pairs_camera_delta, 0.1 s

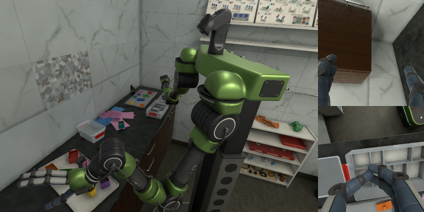R 59 -75 1752, -7 92 39, -34 35 -87, 0, tips 0 -4 142, 12 3 146, -12 3 146. L -344 252 482, -94 23 -25, 4 81 58, 126, tips 0 75 145, 12 -74 147, -12 -74 147. Base. Camera 866, 6 -88 -46

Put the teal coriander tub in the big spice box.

R: position x=-2 y=-6 z=-8 thumb thumb_x=+0 thumb_y=-3 thumb_z=+1 index index_x=+0 index_y=+1 index_z=+0 middle middle_x=+0 middle_y=+2 middle_z=+1 | L: position x=+0 y=+0 z=+0 rotation rx=+0.1 ry=+0.0 rz=+0.0 index index_x=+0 index_y=+0 index_z=+0 middle middle_x=+0 middle_y=+0 middle_z=+0 | base forward=+0 left=+0 turn_left=+0.0
